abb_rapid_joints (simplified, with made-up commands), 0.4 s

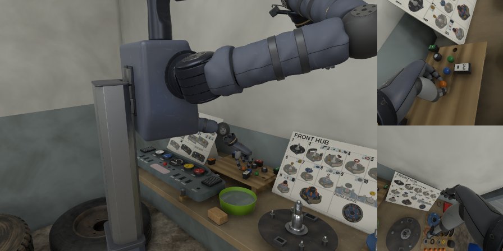R joints 110 47 -74 115 80 -98 66, 490 -166 1438, 0 0 -100, 100 0 0, 96, tips 15 -12 123, 21 106 124, 4 106 125, -13 107 122, -28 104 102. L joints 22 41 -45 85 47 -40 -2, 532 233 921, 0 0 -100, -86 50 0, 6, tips 15 -32 124, 15 -62 125, 7 -44 69, -10 -40 62, -21 -39 56. Torso joints 932. Base. Camera -215 -794 1492, 39 88 -27, 91 -41 -3
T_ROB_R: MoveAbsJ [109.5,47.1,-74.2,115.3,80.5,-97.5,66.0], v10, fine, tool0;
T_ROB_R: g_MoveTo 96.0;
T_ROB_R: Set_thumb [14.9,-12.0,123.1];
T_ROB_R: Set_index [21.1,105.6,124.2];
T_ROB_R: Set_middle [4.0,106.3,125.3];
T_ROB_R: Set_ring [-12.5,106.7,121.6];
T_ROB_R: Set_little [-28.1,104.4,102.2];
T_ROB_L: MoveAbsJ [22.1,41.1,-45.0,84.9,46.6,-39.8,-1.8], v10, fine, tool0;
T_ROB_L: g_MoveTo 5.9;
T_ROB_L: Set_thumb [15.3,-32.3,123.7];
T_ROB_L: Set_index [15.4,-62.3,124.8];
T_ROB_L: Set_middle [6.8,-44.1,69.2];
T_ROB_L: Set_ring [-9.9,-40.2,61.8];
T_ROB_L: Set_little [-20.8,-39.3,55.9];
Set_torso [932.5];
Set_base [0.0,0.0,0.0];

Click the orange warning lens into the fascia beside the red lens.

T_ROB_L: MoveAbsJ [22.2,41.3,-44.9,85.4,46.6,-40.2,-1.5], v10, fine, tool0;
T_ROB_L: g_MoveTo 0.0;
T_ROB_L: Set_thumb [15.3,-36.4,122.7];
T_ROB_L: Set_index [16.4,-58.2,123.8];
T_ROB_L: Set_middle [6.8,-44.1,65.3];
T_ROB_L: Set_ring [-9.9,-41.2,58.9];
T_ROB_L: Set_little [-20.9,-40.3,53.1];
Set_base [0.0,0.1,0.0];
